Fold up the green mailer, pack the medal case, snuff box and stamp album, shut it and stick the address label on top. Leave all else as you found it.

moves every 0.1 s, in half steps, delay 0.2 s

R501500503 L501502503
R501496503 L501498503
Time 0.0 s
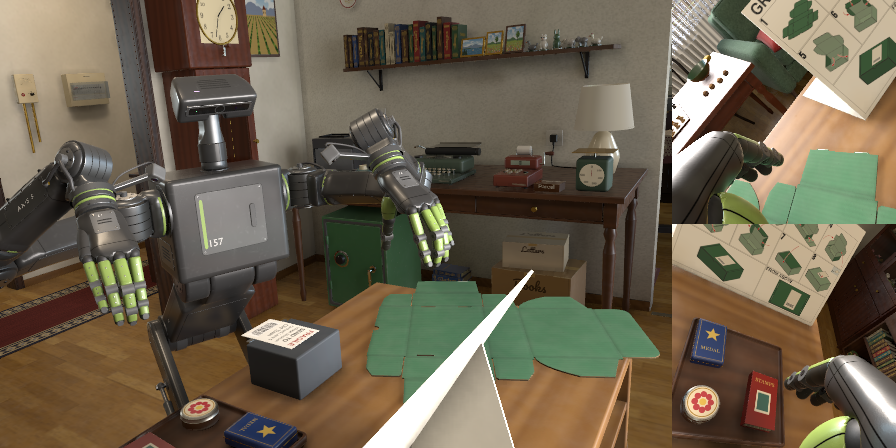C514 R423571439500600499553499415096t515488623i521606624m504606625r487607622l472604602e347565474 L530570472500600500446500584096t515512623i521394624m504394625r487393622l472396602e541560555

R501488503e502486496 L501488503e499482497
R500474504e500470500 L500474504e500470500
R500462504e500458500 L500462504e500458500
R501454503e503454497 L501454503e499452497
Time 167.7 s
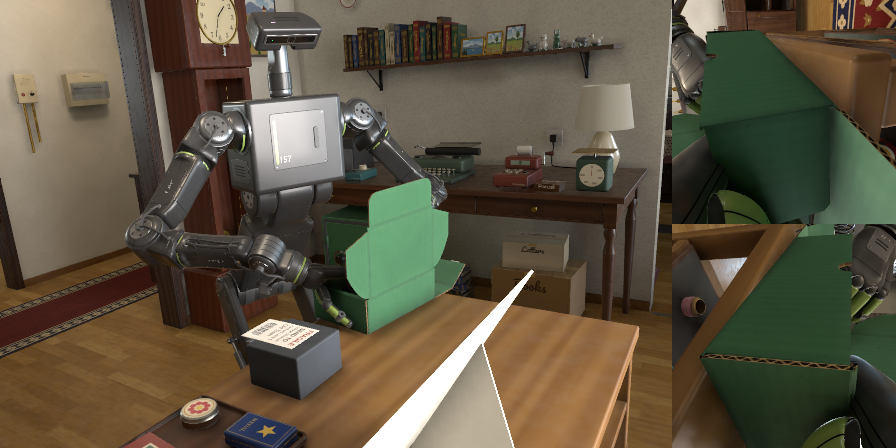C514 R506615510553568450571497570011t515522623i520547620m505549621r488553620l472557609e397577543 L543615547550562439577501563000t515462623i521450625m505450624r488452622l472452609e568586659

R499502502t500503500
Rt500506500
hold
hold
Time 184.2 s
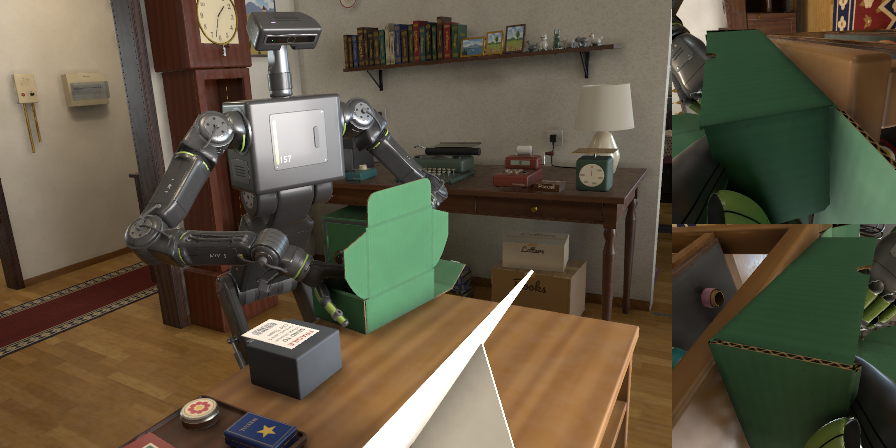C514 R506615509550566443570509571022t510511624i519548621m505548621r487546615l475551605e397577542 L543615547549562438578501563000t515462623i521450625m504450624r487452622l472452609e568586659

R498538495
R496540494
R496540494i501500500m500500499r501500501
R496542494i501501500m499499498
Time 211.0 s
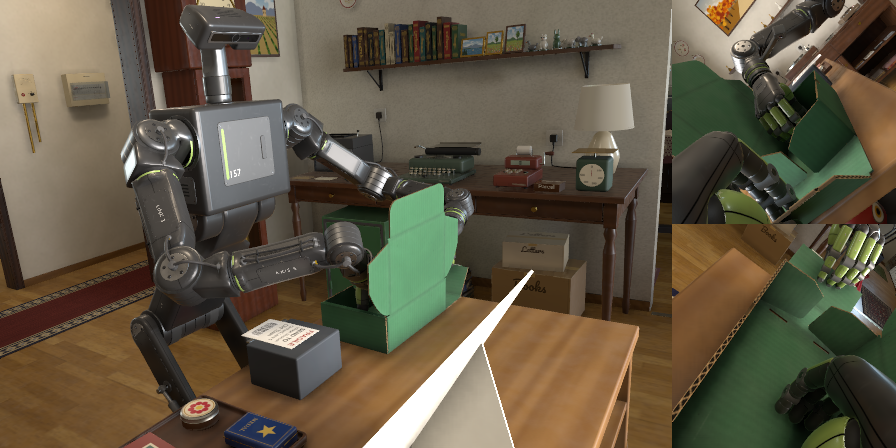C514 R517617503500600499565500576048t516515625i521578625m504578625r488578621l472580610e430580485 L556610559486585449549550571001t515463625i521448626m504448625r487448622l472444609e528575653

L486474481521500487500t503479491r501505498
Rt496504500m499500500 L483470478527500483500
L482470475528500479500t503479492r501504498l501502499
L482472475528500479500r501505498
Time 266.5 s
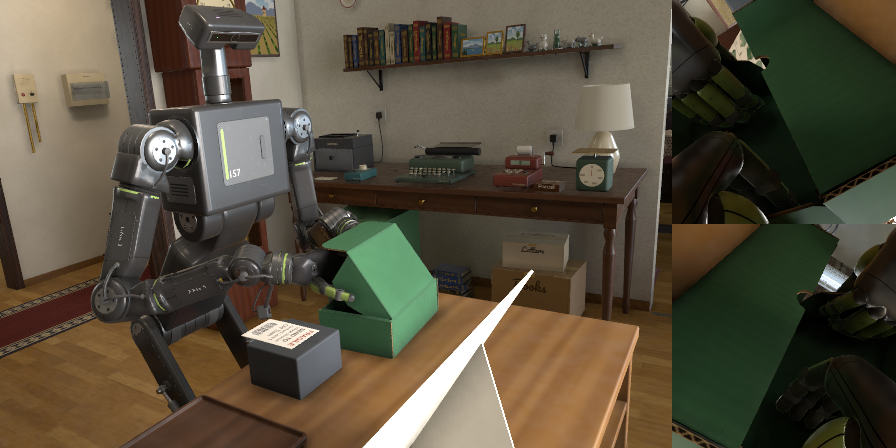C514 R510594491575517436565500576053t515513624i521580625m504580625r488581622l472583609e386600514 L532593528591516462538500592000t516469624i521456623m504455624r487453622l472450609e478605637

R456498512504486506500
R430496507510482513500e422444437
R410492497514482519500 Li500506497l499500500
R414486473517488522500
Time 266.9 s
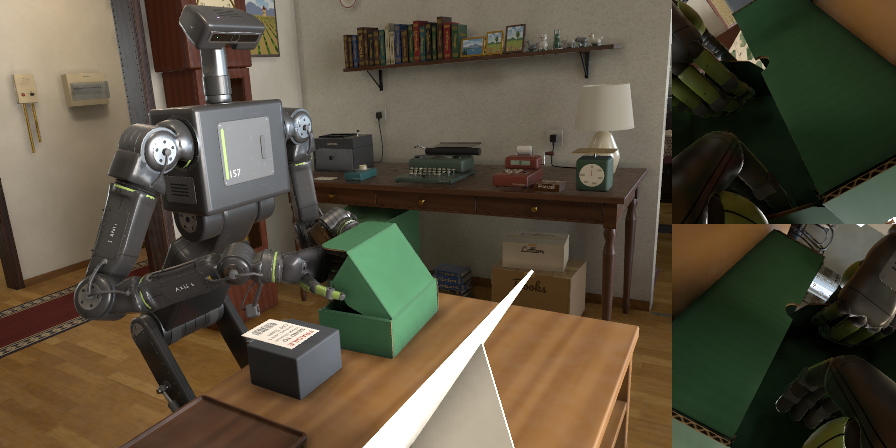C514 R503593493578521442560500580052t515513624i520580625m504580625r488581622l472583609e380596510 L532593528591517462538500592000t515470624i520456623m504455624r487453622l471450609e478605637

R430482440520498526500
R457478428520508530500
R483474437519512532500 L500508500
R506456450518514529500
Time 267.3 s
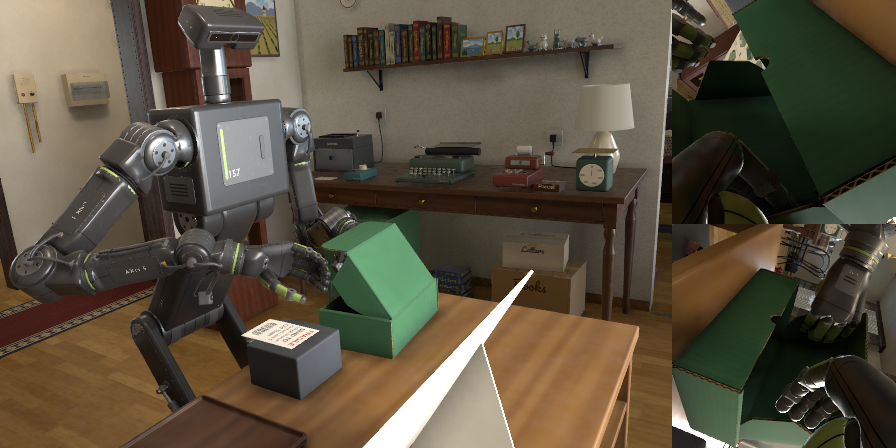C514 R485590485576542450555499583052t515513624i520580625m504580625r488581622l472583609e363576492 L532593528591517462538500592000t516470624i521456623m504456624r487453622l472450609e478605637

R518434462518516529500e567486443 Lt503486496i499508497l500500501
R523418475516518528500e586486440
R522410488514522528500e599478439
R534416508513522525500e627490451
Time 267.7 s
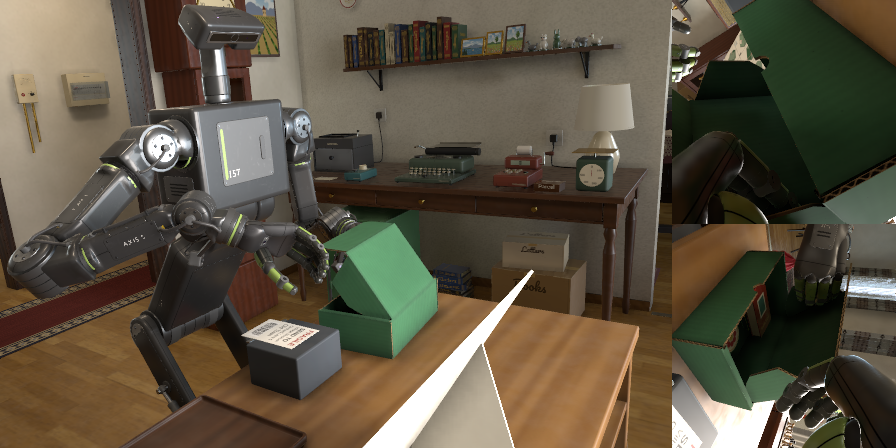C514 R486579475558565451564501577052t515513624i520580625m504580625r488581622l472583609e371569480 L532593528591517462538500592000t516470624i522457623m504456624r487453622l472451610e478605637

R555426529510522522500e659492462
R572446552508524518500e672488478
R579470565506524518500e665484500
R573490578505524515500e650488519
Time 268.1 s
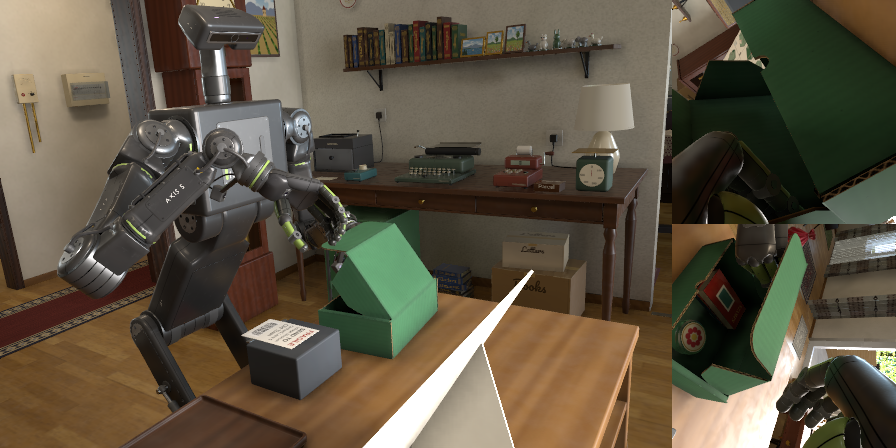C514 R494562478537578449575507565052t515513624i520580625m504580625r488581622l472583609e398567470 L532593528591517463538500593000t515471624i523458623m504456624r487453622l473451610e478605637

R564500590504524512500
R550510588504520510500
R539516577502516510500e580478527 Lt504485496l500499500
R527526561503514508500e549472512
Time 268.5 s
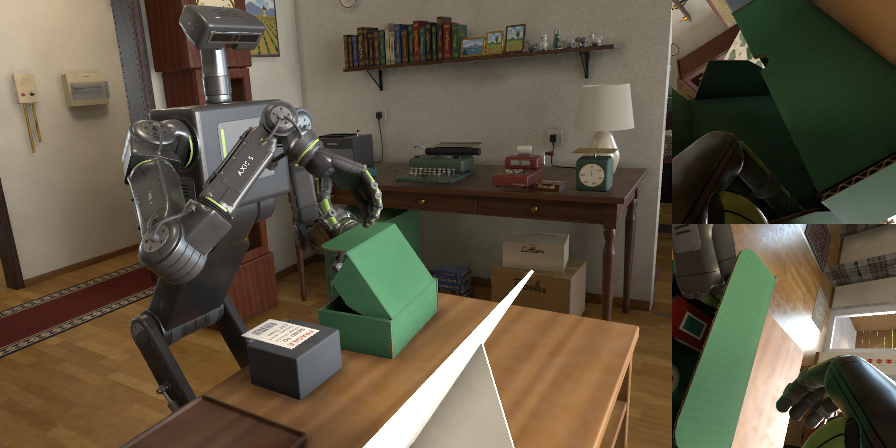C514 R509561495519583447585514551052t515513624i520580625m504580625r488581622l472583609e431564473 L532593528591517463538500593000t515471624i523458623m504456624r487453622l473451610e478605637

R516534544505512504500e528488510
R507542529504508502500e512512514 Lt505485496i497505498l499501499
R504546517502504501500e500518511
R502536510
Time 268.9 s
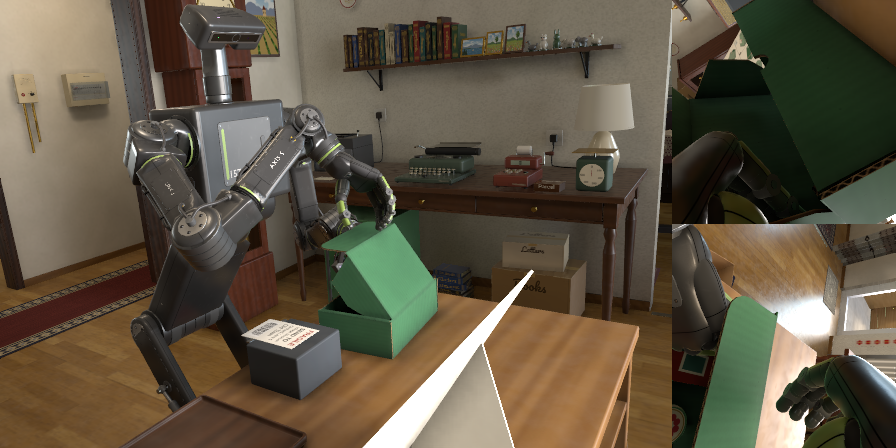C514 R514567507509585448589517543052t515513624i520580625m504580625r488581622l472583609e443561477 L532593528591517463538501593000t515471624i523458622m504456624r487453622l473450610e478605637

R498518504502500501500
Ri501501500
hold
Ri502501500 Lt503487496i498506497
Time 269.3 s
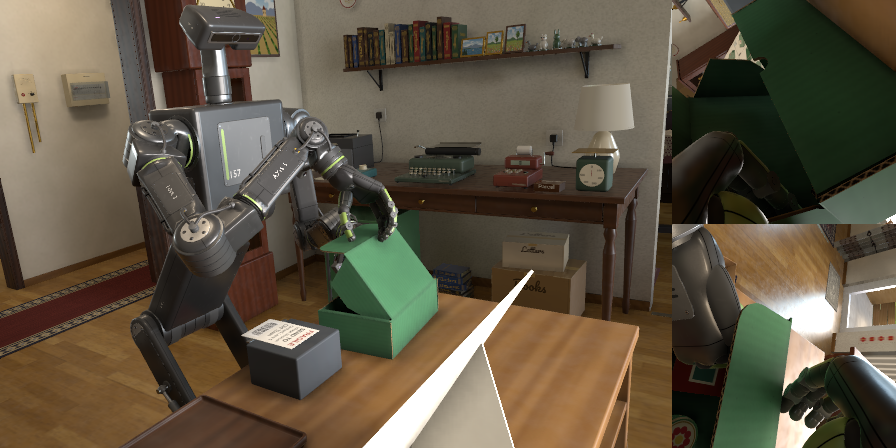C514 R515572509508585448589517541052t515513624i520579625m504580625r488581622l472583609e443564479 L532594528591517462538500592000t516470624i521457623m504455624r487453622l473452608e478605637

Lt502493499i499503499
L502504501t500501500i501500500m500499500l500499500
Lt500503500i501498501m500497500r500497500l499498500
L501502503t501504500i501496501m500495500r500495500l499497500
Ri501502500 L488500512501502503500t501509500i501484502m499481501r499479502l499482501
L467498527502508505500t500522499i501469502m499471501r499472501l500466500
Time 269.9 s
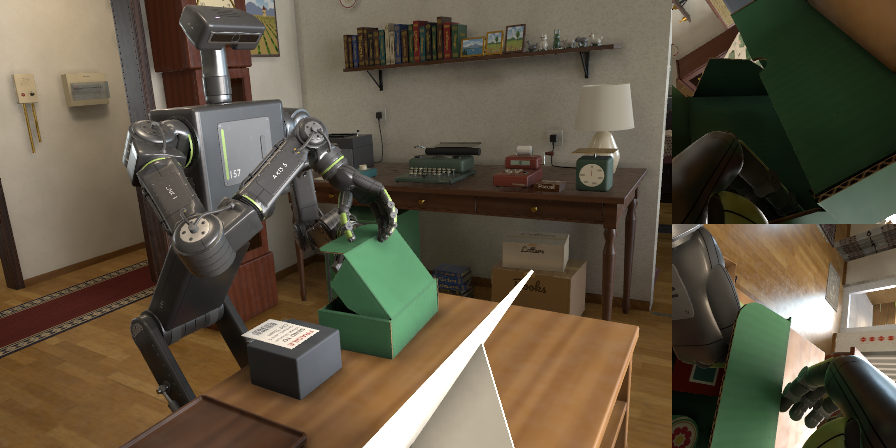C514 R515572509508585448589517541052t515513624i521580625m504580625r488581622l472583609e443564479 L532594528591517463538500592002t515472624i521456624m504454624r487453622l474451608e478605637

L448496547505512509500t499529500i501464502m500468502r500471500l500469501
L440494566506516511500t499528499i499466501m501463500r501469499l499468495
Ri501501501 L466496581504516510500t499518499i499475499r501479500l500481496
Ri501500501 L512500590502514505500t500505499i499483498m501485499r501483498
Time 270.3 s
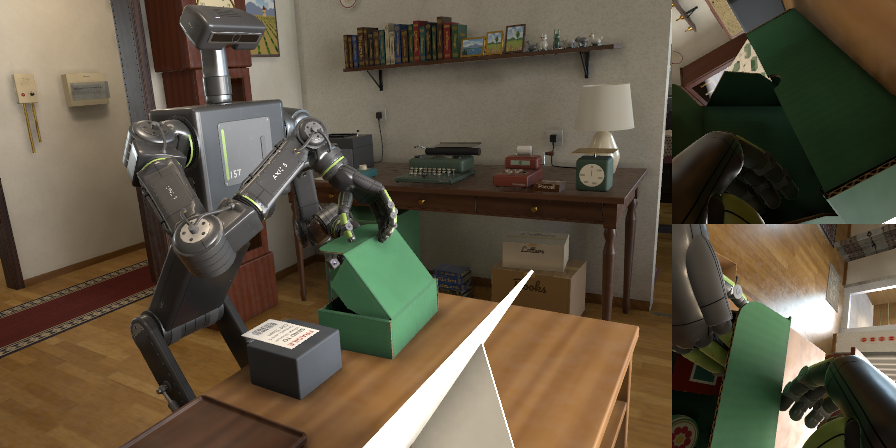C514 R515572509508585449589517542053t515513624i521581625m504580625r488581622l472583609e443564479 L526593533588521458543500590053t516493625i523426627m503425625r486424623l473420610e478603645

L549496581503512508500m500495500l501497499
L564490566505508513500r500496499l500498499
R499504502505504498500 L561486541509502521500t500499501l499498499
R497506503515512495500i500501500 L549482518514498528500
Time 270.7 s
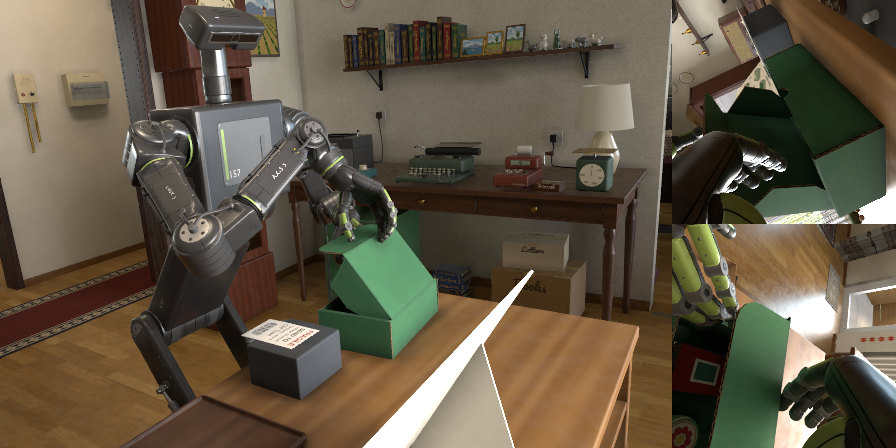C514 R515572509508585448589517542052t515513624i521580626m504580625r488581622l472583609e443564479 L526592551582528450552501585094t515508624i522399626m504399625r488399622l473401605e491591668

R497508503523518492500 L539478505517496531500
R496512505526520489500 L530480500517494531500e571468475
R496514509527522487500i500500499 L528482496517492531500e560478466
R495516513526522485500 L525482493517494531500e558480459
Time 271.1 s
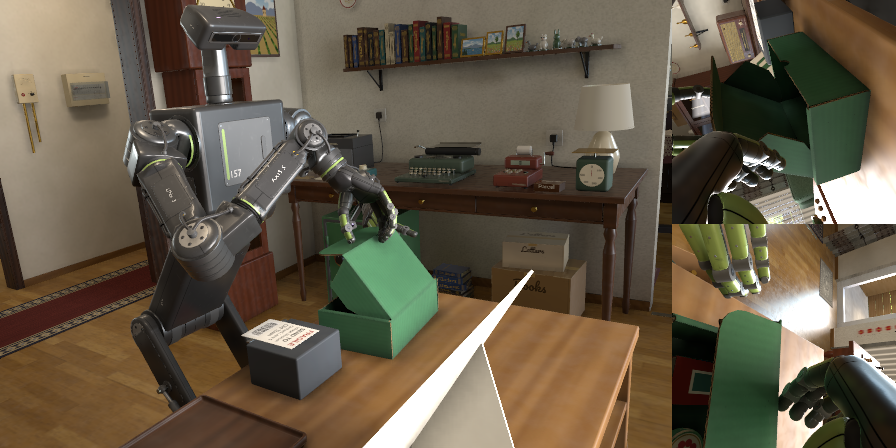C514 R515573510507590457593510536053t514513624i521581626m504580625r488581622l472583609e441567480 L538589557574548453552503585094t515508624i521399626m504399625r487399622l472400605e511577673

R496518516525520482500 L525484491520494530500
R496520514526520480500t502502500 L524486488519492532500
R496520516526520480500 L524484484517492531500
R494522519524518478500t503503500 L523486481516492530500
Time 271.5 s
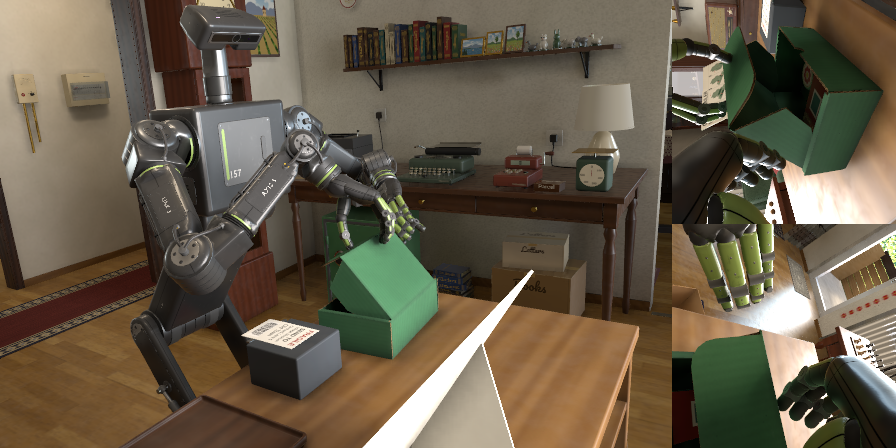C514 R515576513511596473598494521054t514512624i521581625m504580625r488581622l472583609e436574482 L544586556562570465547502588094t515507624i521399626m504399625r487399622l472400605e523572665

R495524522522518474500t503504501i500499501 L521488481516490530500
R494526524520518474500 L522490479517490531500
R496526524518516473500 L524492473515490532500
R497524523517512475500i500499500 L525496467513488531500
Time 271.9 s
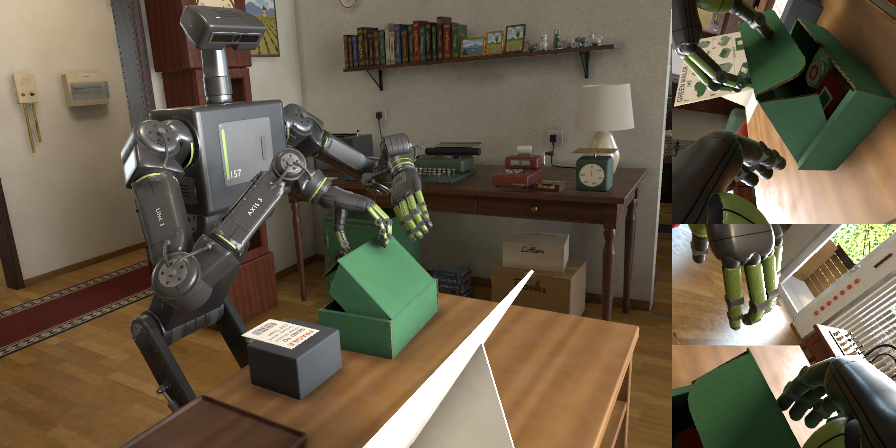C514 R514580518524596488597476505054t515512624i521581625m504580625r488581622l472583609e427584487 L548583553545587479540502592094t515507624i521399626m504399625r487399622l472400605e532571652

R498518516511508483500t500503500 L523508451511488531500
Ri500498499 L522520431511486531500
Rt500503499 L522532416509486530500
Rt500503499 L519542408507486529500
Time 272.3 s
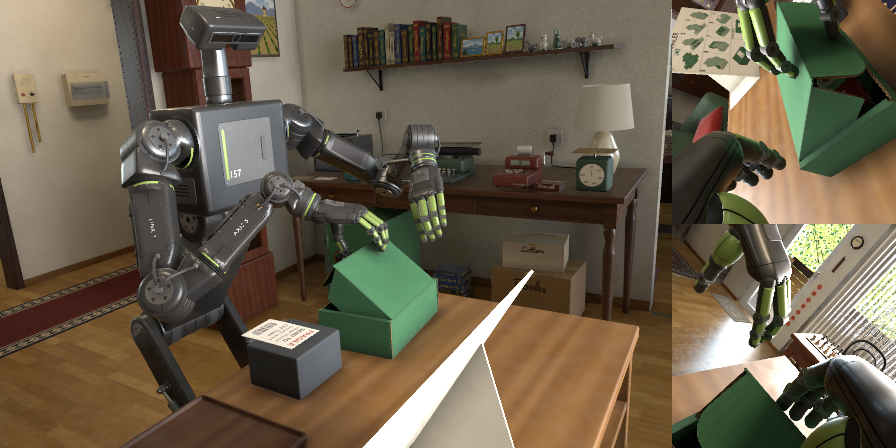C514 R514584523539592497592461492053t516513625i521581626m504580625r488581622l472583609e417592494 L553583545524597491532501595094t515507624i521399626m504399625r487399622l472400605e537569637

Ri500498500 L508548419506488522500
L493550439504492512500
Rt499503499 L482548460500496506500
L477546477497498501500
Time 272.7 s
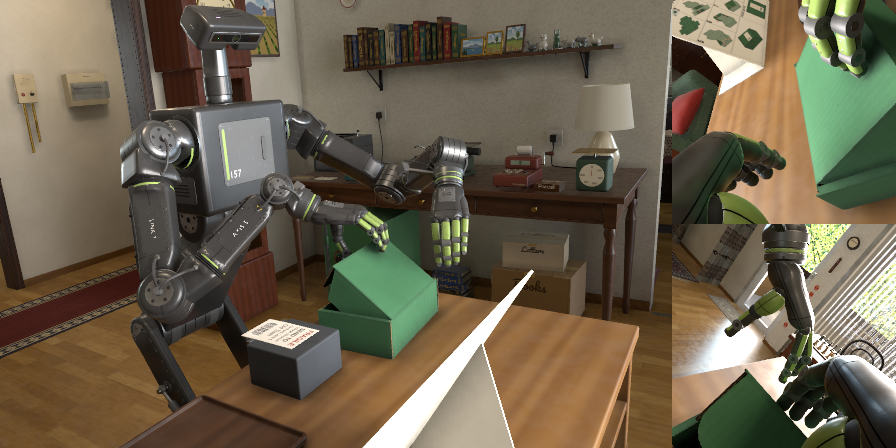C514 R515584523540592497591460492053t516513624i521581625m504580625r488581622l472583609e417593495 L556591527502600500523500597094t515507624i521399626m504399625r487399622l472400605e538569616

Rt498503500 L476544484
L478542486
Ri500497500 L482532490
Rt498502500
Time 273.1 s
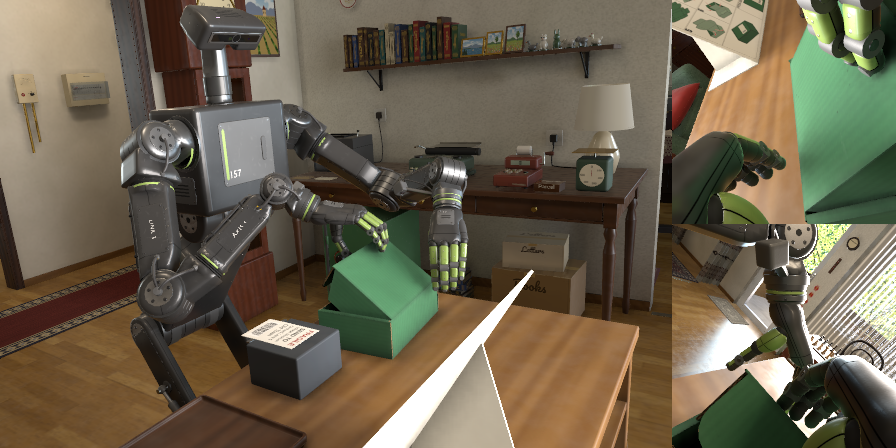C514 R514584523540592497591460492052t516514624i521581625m504580625r488581622l472583609e417593495 L551601520500600500521500598094t515507624i521399626m504399625r487399622l472400605e534573611

L497504501
hold
Rt497502500
R502510501499500491500
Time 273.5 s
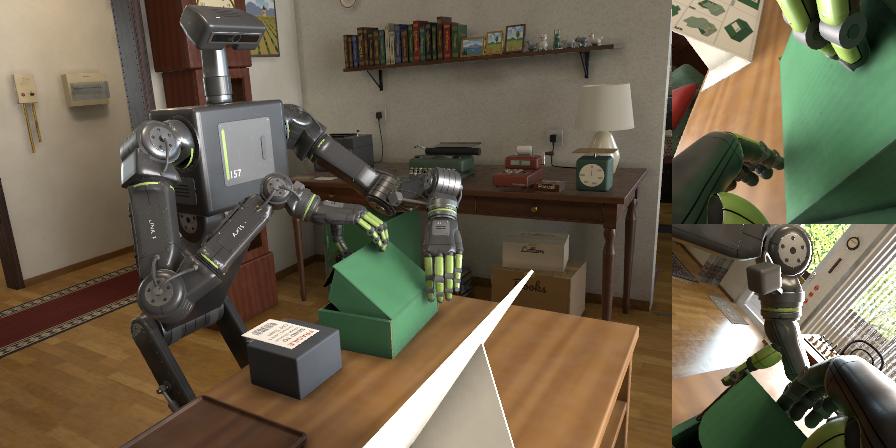C514 R515584523540592497591460492052t516514624i521581625m504580625r488581622l472583609e417593495 L549605519500600500521500598094t515507624i521399626m504399625r487399622l472400605e533575611

R506518502498500480500
R511524500497500475500t498502500
R516524492497500475500
R515528491t500502500i501499500
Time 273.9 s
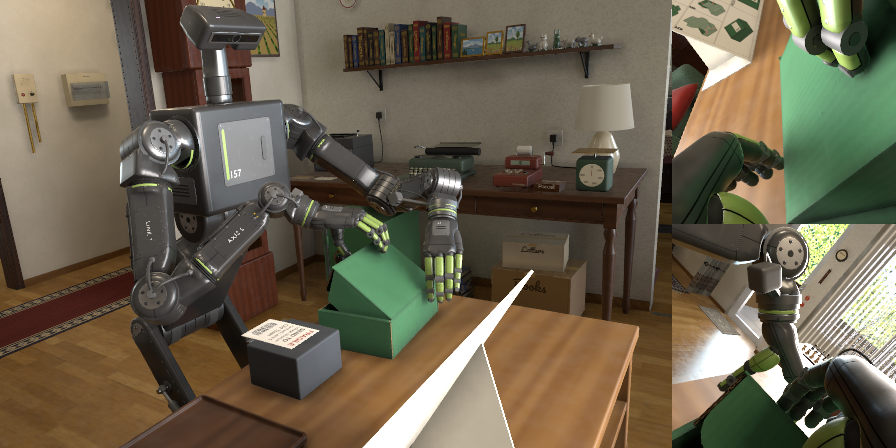C514 R516586523548588496587452492051t513514624i521579625m504580625r488581622l472583609e413594496 L549605519500600500521500598094t515507624i521399626m504399625r487399622l472400605e533575611

R505532498501500498500
R498530504502500512500t501501500
R498526506500500520500i500500501
R498518506499500517500 Li500501500
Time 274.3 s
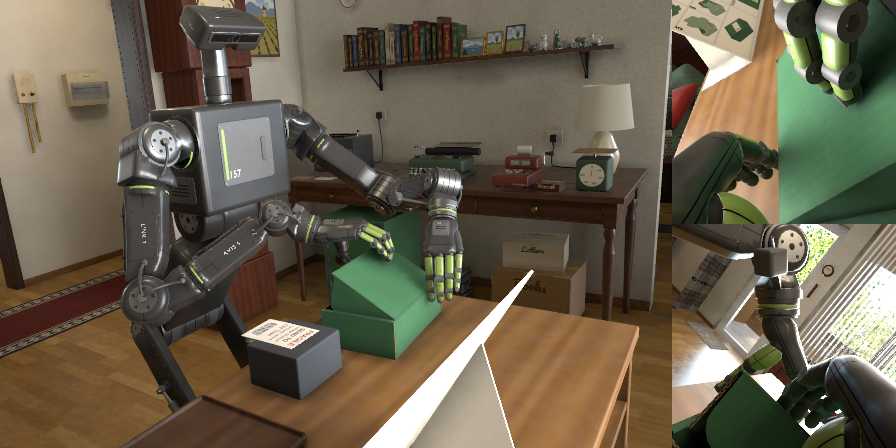C514 R518592522553585496584447492051t514514624i522579625m504580625r488581622l472583609e407596499 L549605519500600500521500598094t515507624i521399625m504399625r487399622l472400605e533575611

R498512504
Ri500498500r500495500l500495500
Rt500508499i500497499m500499500
Rt500509499i500496499
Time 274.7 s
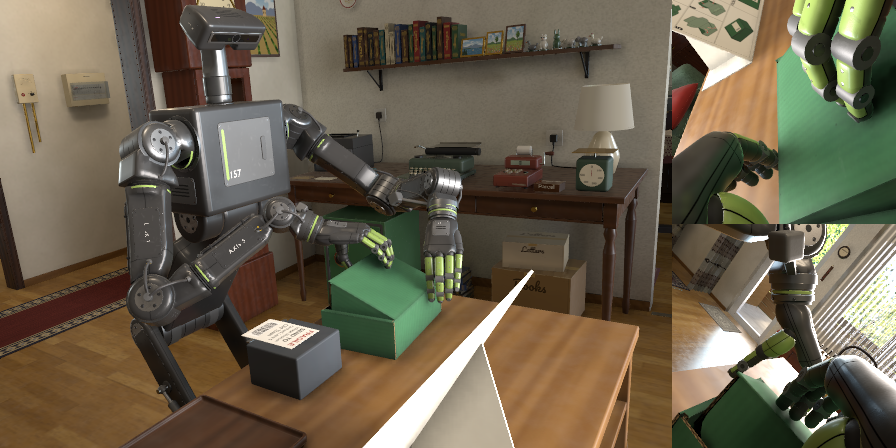C514 R517594522546589496589454492055t515511625i521582626m504580625r488581622l472583609e410596499 L549605519500600500521500598093t515507624i521400625m504399625r487399622l472400605e533575611

R499506502501498503500
R489506511501500507500m500498500 Li500499500
R476508520500500515500t499507500
R476514522502500522500t499505500m500498500
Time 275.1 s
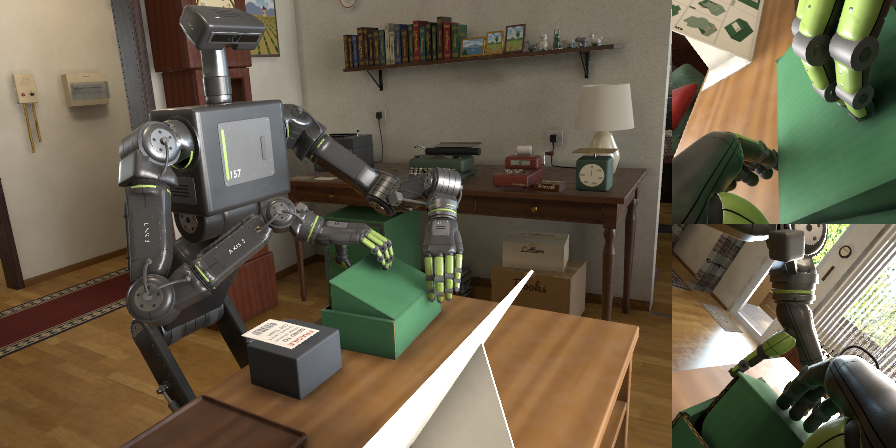C514 R517594523545589496589455492053t516513624i521582625m504581625r488576622l472578609e410596498 L549605519500600500521500598093t515507624i521400625m504399625r487399622l472400605e533575611

R485520515503500529500t500496500i500499500m499500500r500505500l500505500
R492526510504500528500
R496522505501498518500
R498512504501498509500m501499500
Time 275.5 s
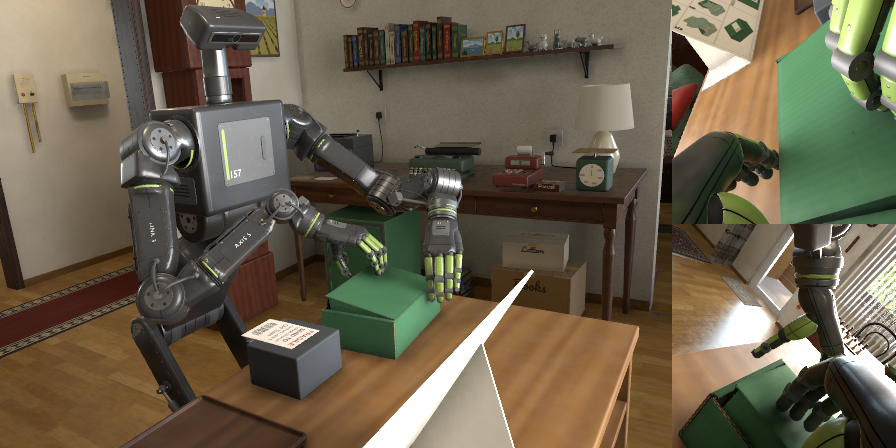C514 R513597526529596497595471491049t515516624i521580625m504581625r488579622l472581610e414596499 L549605519500600500521500598094t515507624i521399625m504399625r487399622l472400605e533575611

R499504502m501498500
hold
R497500501501500498500m501498500
R498494499499500493500m501497500
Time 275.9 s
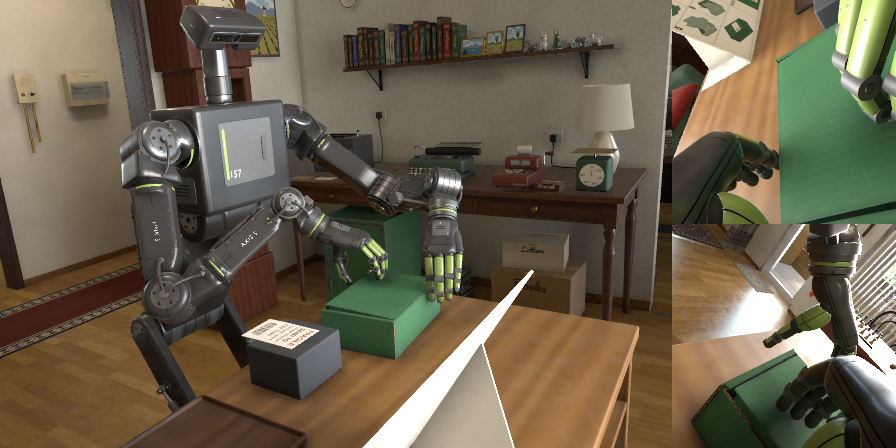C514 R512599526523597498597477491052t515514624i521580625m504582625r488581622l472583609e417595499 L549605519500600500521500598094t515507624i521399625m504399625r487399622l472400605e533575611

R496492498499500493500
R498504499500500500500m499500500
R499516502501500509500m499501500
R499522502500500511500
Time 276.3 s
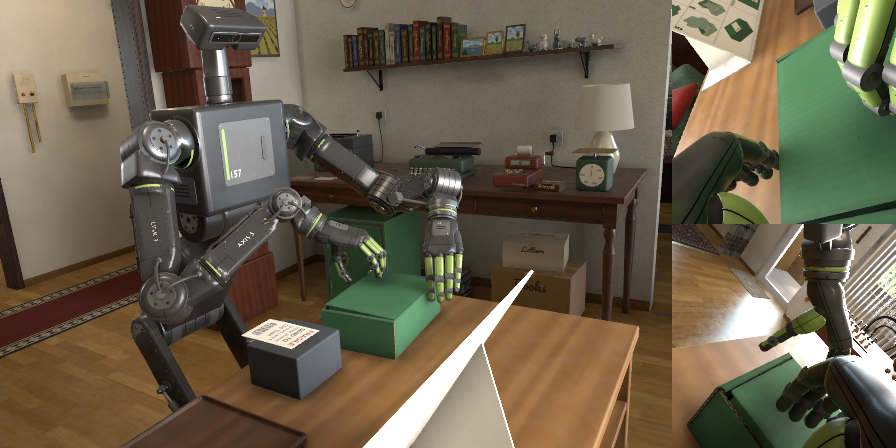C514 R512598526526597498596474491051t515514624i521580625m505579625r488581622l472583609e416595499 L549605519500600500521500598094t515507624i521399625m504399625r487399622l472400605e533575611

R500522500501500507500
hold
Rm501502501
R497508501499500502500
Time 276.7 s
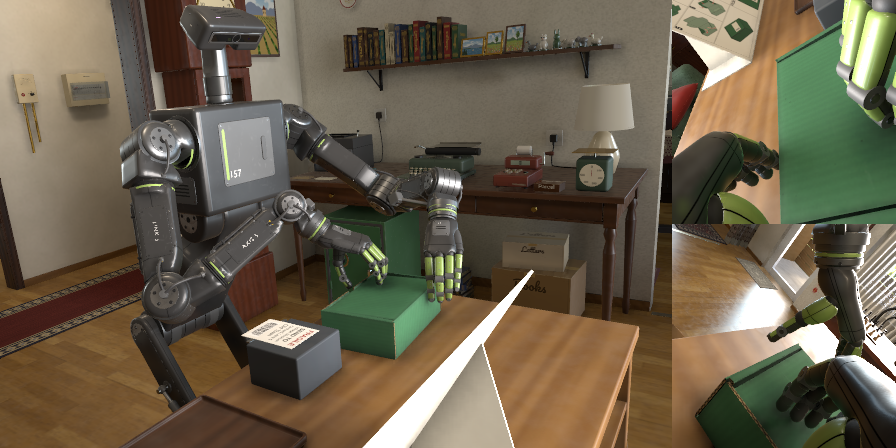C514 R512602526521598498597479491051t515514624i521580625m504579624r488581622l472583609e417595499 L549605519500600500521500598094t515507624i521399625m504399625r487399622l472400605e533575611

hold
hold
R497484503500500489500t500505500i500495500m500497501r500495500l500494500 L516474509t500493500i500507500m500507500r500507500l500506503
R492460503498500478500m500496501l500490500 L529446514t500488500i500512500m500512500r500512500l500510504
R489448500497500471500i500495500m500495500r500495500l500496500 L520420510500502500500i500511500m500512500r500512500l500511504
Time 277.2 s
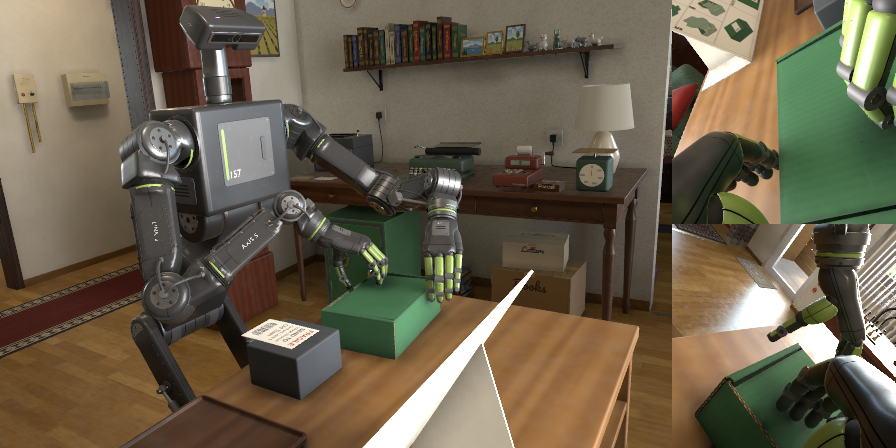C514 R512602526521598498597479491051t515514624i521580625m504580624r488581622l472583609e417595499 L549605519500600500521500598094t515507624i521399625m504399625r487399622l472400605e533575611

R485454494499500467500t500503500i500495500m500495500r500495500l500496500 L495412502502510501500t500491500i500510500m500512500r500512500l500510502
R475464472498502464500t500503500m500495500 L460424487499522502500t500489500i500511500m500512500r500512500l500513500
R461474447498502464500t500503500i500497500r500497500 L430448475499530502500t500489500i500510500m500512500r500512500l500511500
R449482429499502467500t499500500i500501500m499500500 L422470474499532502500t500490500i500511500m500512500r500512500l500510500
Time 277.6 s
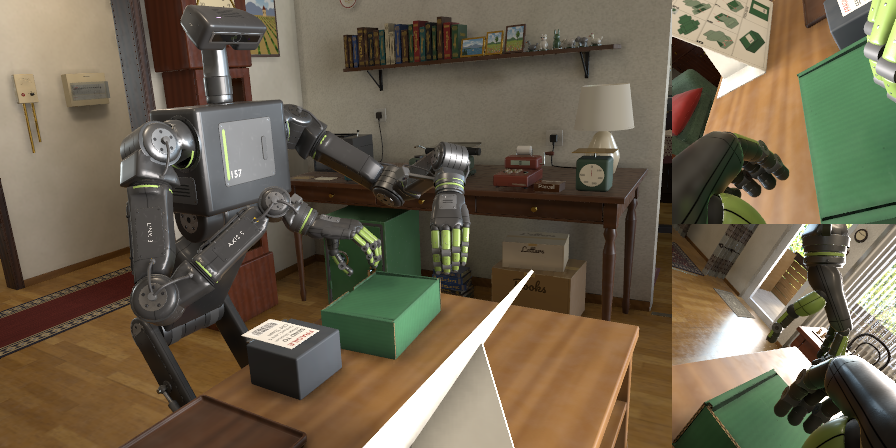C514 R511592526540592497591460492041t515519624i521574625m504575625r488575622l472576610e410596499 L553590521500600500524500597067t515495625i521412626m504413625r487413622l472413609e537568609

R442486421499504471500t500506500i500497500m500498500 L432482476499528502500t500491500i500512500m500512500r500511500l500505500
R437490422498506473500t500502500i500499500m500499500 L460494487t500490500i500506500m500506500r500505500l500504500
R435494427496506474500t500507499i500496499m500497499 L486498496t500495500i500503500m500501500r500504500l500504500
R426498439494510474500t500499500i500501500m500501500 Lt500492498i500507499m500504499l500503500
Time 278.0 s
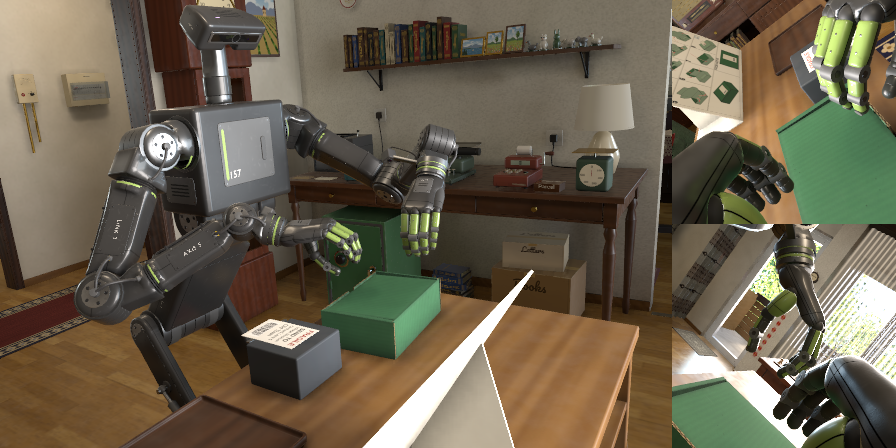C514 R502586512561579494579439491035t515521624i521571625m504572625r488572622l472573610e385590494 L538581515499600499545501589039t515482625i521427626m504429626r487429622l472427609e537566602

R418504448491514475500m500501500 Lt500497500i500503500m500502500
R411510459490520476500 L500502504500502500500t500491498i500505499m500503499
R409514464491524479500 Lt500501500i500499500m500499500
R408518466492528482500 L501502503500500500500
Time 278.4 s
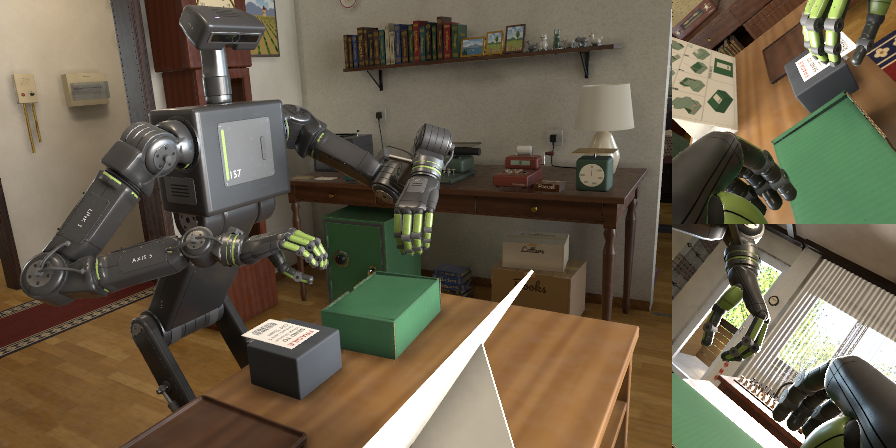C514 R486585498574566487565424489032t515524624i521570625m504571625r488572622l472573610e359581503 L536581515498600499546501589025t515473624i521434625m504433625r487432622l473430609e536565601

R411520469492532482500
R414522473492532482500
R419526477494532482500
R429540477494530482500
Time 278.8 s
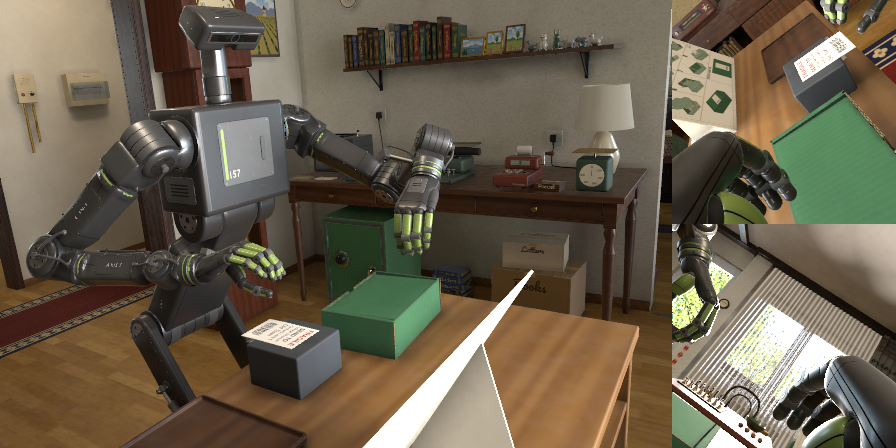C514 R467587490579553469550415483033t515523624i521571625m504571625r488572622l472573610e347581537 L536581515498600500547501588025t515473624i521433625m504433625r487433622l473430609e536565601

R446552479494526482500
R482556480494516489500
R515550480498506495500
R521532487
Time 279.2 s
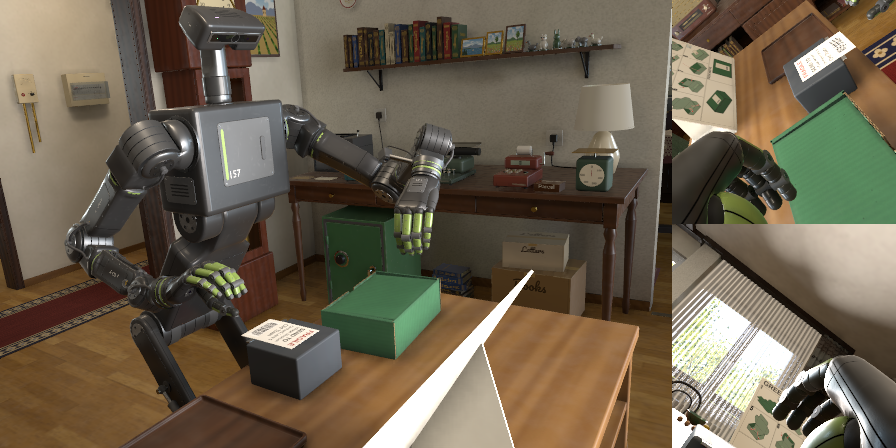C514 R451594485578540451534408479033t515523624i521571625m504571625r488572622l472573610e354582564 L536581515498600499547501588026t515474624i521433625m504432625r487433622l473430609e536565601

hold
hold
hold
R515506495500502500500t500504500i500496500m500495500r500495500l500495500
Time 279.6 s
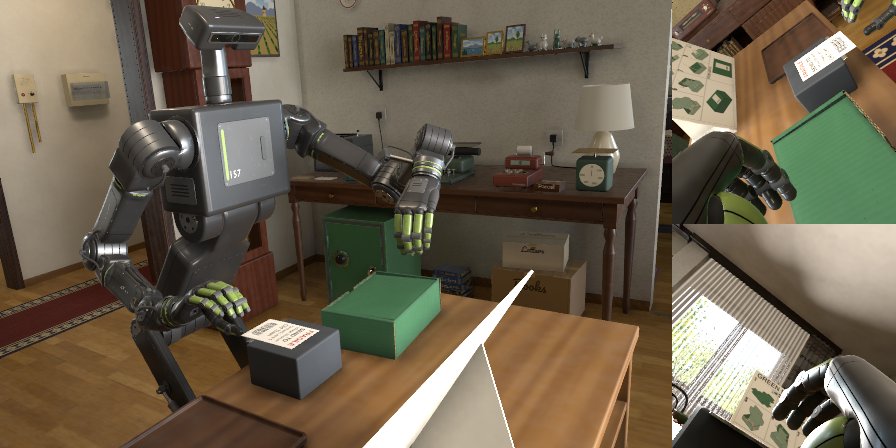C514 R454600481577537449531407479033t515523624i521571625m504571625r488572622l472573610e360587563 L536581515498600500547501588026t515474624i521433625m504432625r487433622l473430609e536565601

R530512486500504500500
R533510483500504500500i500496500m500495500r500494500l500495500
R530506484t500503500i500496500m500495500r500494500l500495500
R527504483t500503500i500496500m500495500r500494500l500494500 L499500502
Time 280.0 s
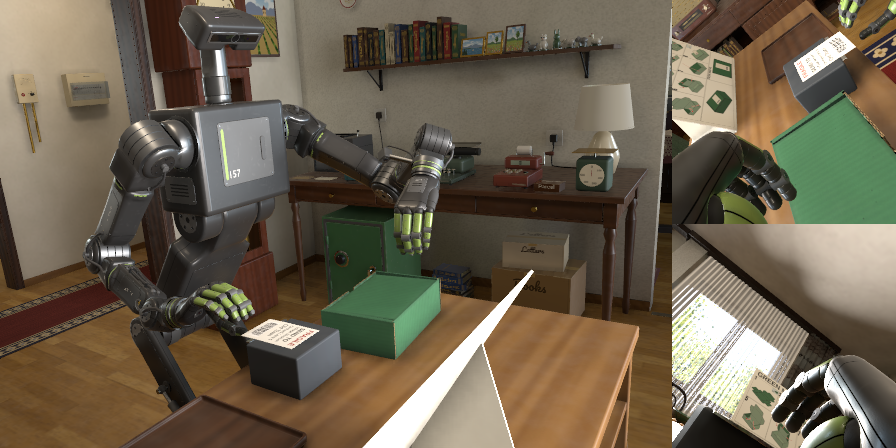C514 R457601480577538448531407478027t515526624i521568625m504567625r488568622l472570610e363589562 L536581515498600499547501588026t515474624i521433625m504432625r487433622l473430609e536565601

R522502483t500503500i500496500m500495500r500494500l500494500
R513500490t500503500i500496500m500495500r500494500l500494500
Rt500503500i500496500m500495500r500494500l500494500
Rt499504500i500495500m500495500r500494500l500494500
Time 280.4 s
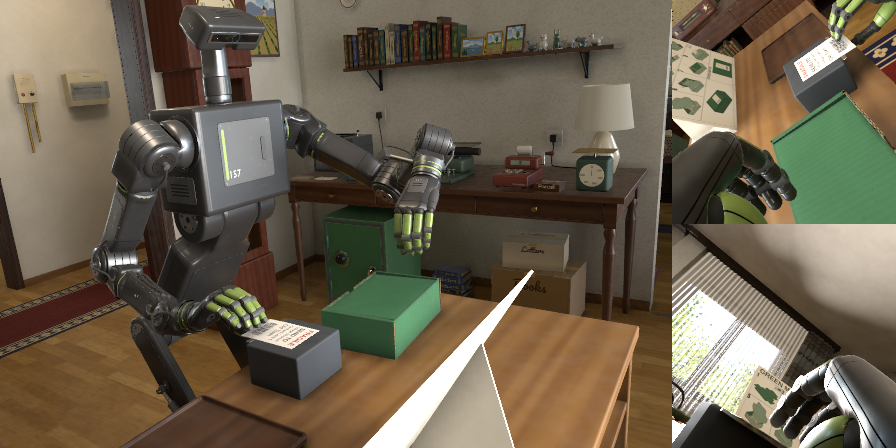C514 R463602476576537447531407478018t515529624i521563625m504561625r488561622l472563610e367594558 L536581515498600500547501588026t515474624i521433625m504432625r487433622l473430609e536565601

Rt499504500i500495500m500495500r500494500l500494500
Rt500504500i500495500m500495500
Rt500504500i500495500m500495500
Rt500504500i500495500r500499499
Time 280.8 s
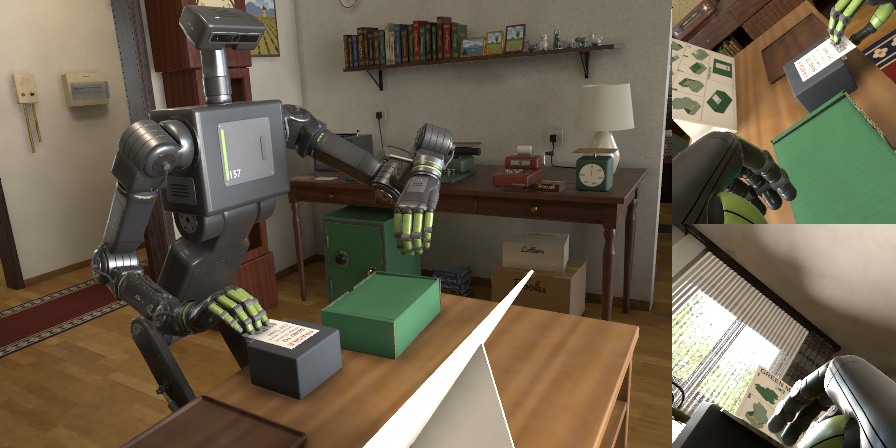C514 R464602476576538447531407478008t515533624i521558625m504555625r488553622l472555610e368594558 L536581515498600500547501588026t515474624i521433625m504432625r487433622l473430609e536565601

Rt500504501i500496500m500500499
Rt500505500
Rt500503499i500497499m500497499l500496500
Rt501507497i499495498m500495499
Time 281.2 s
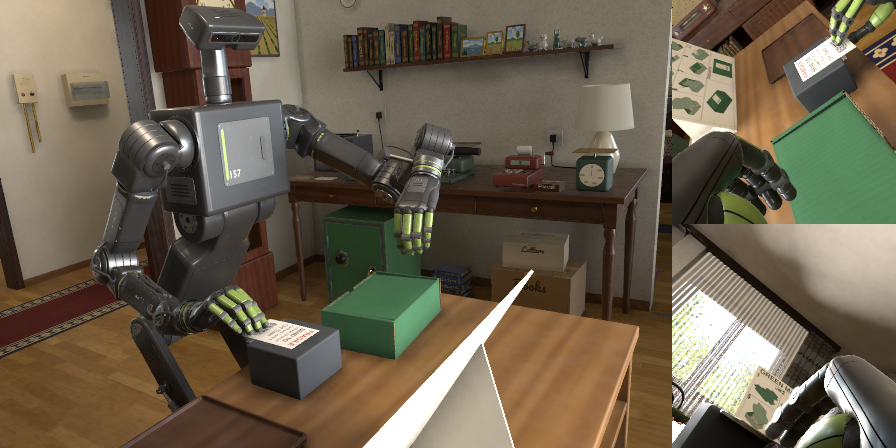C514 R464601476576537447531407478001t515537625i521553626m504553626r488551622l472553610e367594558 L536581515498600500547501588026t515474624i521433625m504432625r487433622l473430609e536565601

Rt501510496i499493497m500494498r500498499
hold
hold
hold
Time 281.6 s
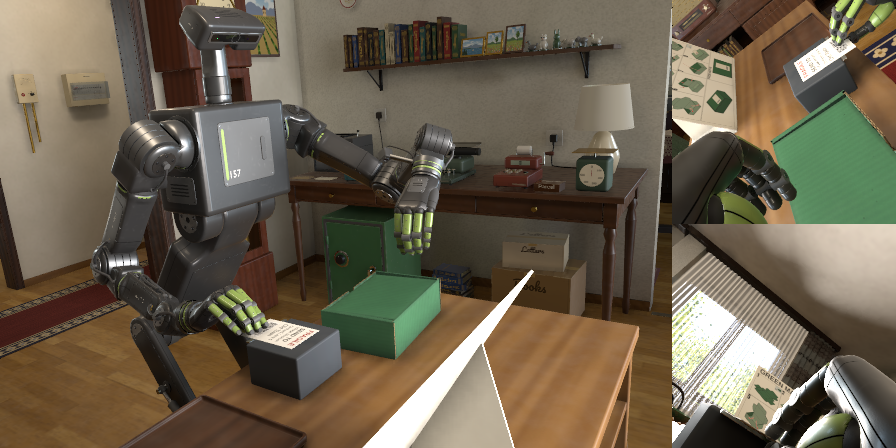C514 R464601476576537447530407478000t515538624i521552626m504552626r488551621l472550610e368594558 L536581515498600500547501588026t515474624i521433625m504432625r487433622l473430609e536565601

hold
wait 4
Re483494484
Re471490471
Re467490465
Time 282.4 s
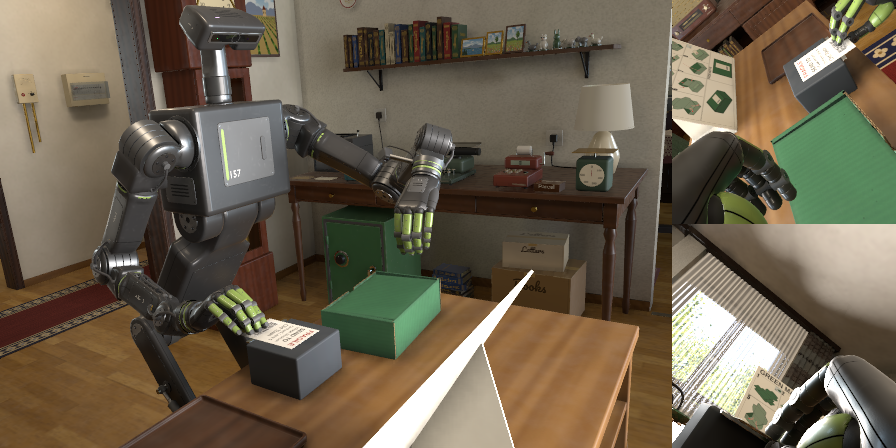C514 R464601476576537447530407479000t515539624i521552625m503552626r487551621l472549610e368594558 L536581515498600500547501588026t515474624i521433625m504432625r487433622l473430609e536565601

Re470488464
Re472488462
Re475486461
Re474486459
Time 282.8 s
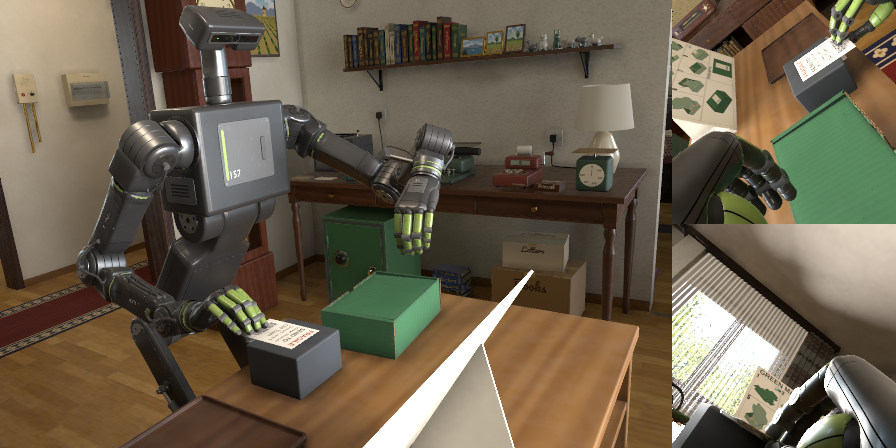C514 R464601476576537447530407479000t515539624i521552625m503552625r487551621l472549610e361592551 L536581515498600500547501588026t515474624i521433625m504432625r487433622l473430609e536565601

R501504503e475484455
Re476484453
Re478482450
Re478480443
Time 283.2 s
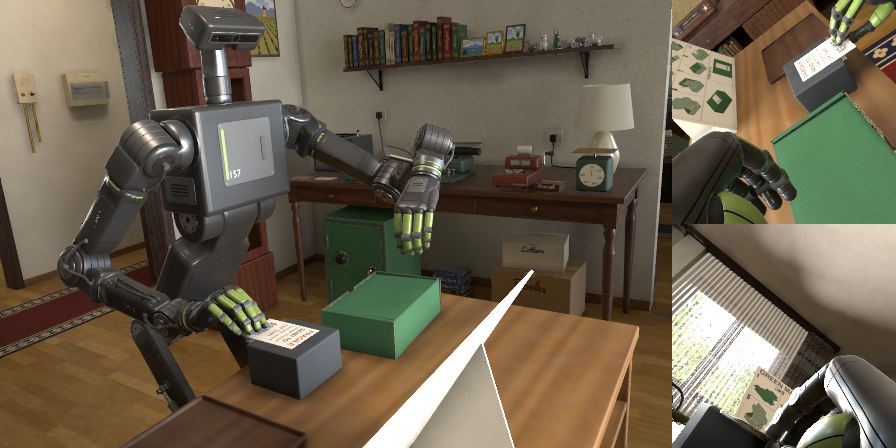C514 R464601476576537446530407479000t515539624i521551625m503552625r487551621l472549610e356589542 L536581515498600499547501588026t515474624i521433625m504432625r487433622l473430609e536565601

Re481476438
Rt501509497i500495498m501494497e485474433
R501504503e490470426
Re494468422
